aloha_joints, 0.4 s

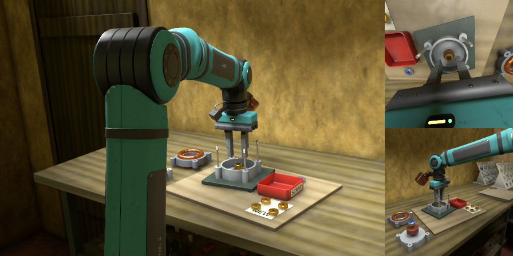R joints -12 8 97 0 74 11, 720 138 90, 0 0 -100, -2 100 0, 33. Camera -375 -445 509, 80 54 -26, 54 -84 -7
[-0.206, 0.144, 1.701, 0.001, 1.292, 0.184, 0.30]

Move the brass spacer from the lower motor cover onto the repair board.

[-0.206, 0.150, 1.726, 0.001, 1.262, 0.184, 0.30]
